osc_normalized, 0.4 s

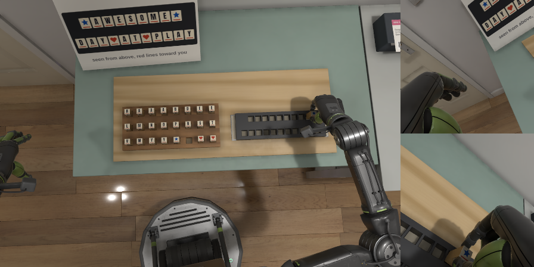R 468 -523 75, -1 0 -100, 99 -17 -1, 5, tips 18 32 124, 16 60 126, 6 45 63, -10 43 56, -22 42 51. L 481 312 244, 0 0 -100, -100 0 0, 96, tips 15 12 123, 21 -106 124, 4 -106 125, -13 -107 122, -28 -104 102. Base. Camera 329 -125 1060, 15 -3 -99, -20 -98 -1

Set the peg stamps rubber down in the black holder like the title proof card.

[-0.001, -0.001, -0.064, 0.000, 0.000, 0.000, 1.00, 0.000, 0.000, 0.000, 0.000, 0.000, 0.000, 0.000, 0.000, 0.000, 0.000, 0.000, 0.000, 0.000, 0.000, 0.000, 0.000, 0.000, 0.000, 0.000, 0.000, 0.000, -1.00, 0.000, 0.000, 0.000, 0.000, 0.000, 0.000, 0.000, 0.000, 0.000, 0.000, 0.000, 0.000, 0.000, 0.000, 0.000, 0.000, 0.000, 0.000]
